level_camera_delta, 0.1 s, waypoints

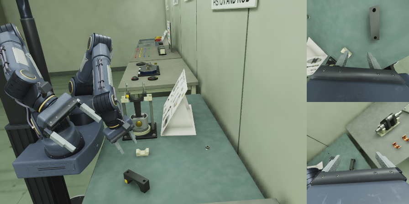R -225 307 567, 74 66 -17, -45 29 -85, 110. L -145 501 783, 24 95 19, -77 31 -56, 58. Base. Camera 631, -3 37 93, 100 8 0

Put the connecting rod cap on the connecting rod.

R500500500500500500500 L502499466483493498500 B500500500
